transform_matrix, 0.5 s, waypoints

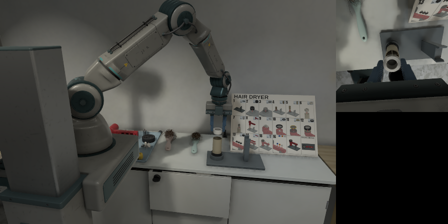R 442 -407 159, 1 0 -100, 2 -100 0, 40. Base. Camera -568 -400 557, 93 20 -31, 21 -98 -2
matrix: 1.000 0.024 0.009 0.442 0.024 -1.000 -0.001 -0.407 0.008 0.001 -1.000 0.159; gripper: 0.040
base: 0.000 0.000 0.000

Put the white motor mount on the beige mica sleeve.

matrix: 1.000 0.024 0.008 0.443 0.024 -1.000 -0.003 -0.408 0.008 0.003 -1.000 0.139; gripper: 0.034
